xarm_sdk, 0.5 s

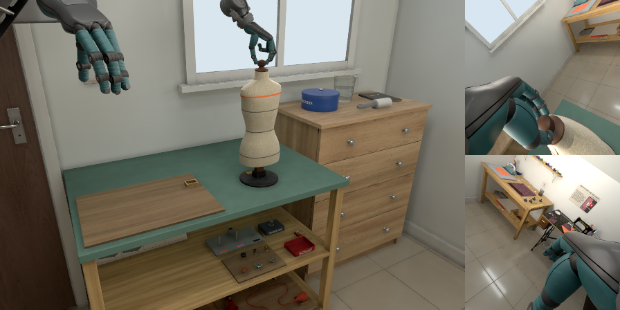R 456 -232 553, 2 7 -100, 97 -25 0, 96, tips 15 -12 123, 21 106 124, 4 106 125, -13 107 122. L 393 589 486, 0 1 -100, -89 -45 0, 25, tips 15 -27 124, 24 -66 125, 6 -67 125, -10 -40 66. Base. Camera 896 -635 649, -42 82 -38, 89 45 -1
right.set_servo_cartesian([455.6, -232.4, 553.0, 179.9, -4.0, 75.2])
right.set_gripper_position(850)
right.move_thumb(14.9, -12.0, 123.1)
right.move_index(21.1, 105.6, 124.2)
right.move_middle(4.0, 106.3, 125.3)
right.move_ring(-12.5, 106.7, 121.6)
left.set_servo_cartesian([393.3, 588.5, 486.0, 180.0, 0.4, -63.2])
left.set_gripper_position(217)
left.move_thumb(15.0, -26.8, 124.1)
left.move_index(23.6, -65.5, 125.0)
left.move_middle(5.8, -67.0, 125.1)
left.move_ring(-9.9, -40.4, 65.6)
base.move(0.0, 0.0, 0.0)

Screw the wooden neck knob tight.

right.set_servo_cartesian([455.5, -232.4, 552.9, 179.9, -4.1, 75.3])
left.set_servo_cartesian([393.4, 589.1, 484.8, 180.0, 0.4, -84.8])
left.set_gripper_position(65)
left.move_thumb(16.4, -43.9, 119.3)
left.move_index(22.4, -56.0, 123.0)
left.move_middle(6.0, -58.5, 122.3)
left.move_ring(-9.9, -40.4, 59.8)
